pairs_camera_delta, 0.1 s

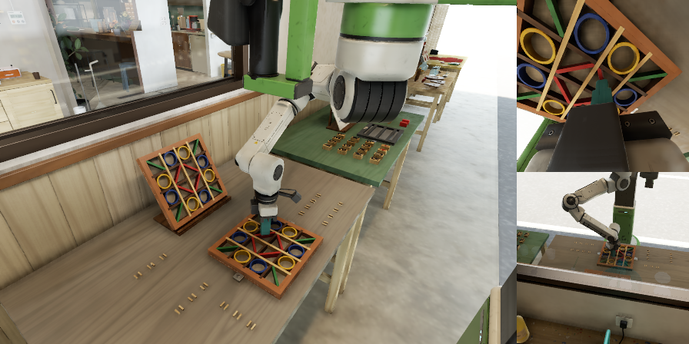R 21 184 892, -2 86 50, -15 -50 85, 0. Base. Camera 650, 2 -86 -51

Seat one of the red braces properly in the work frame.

position x=+0 y=+3 z=+2
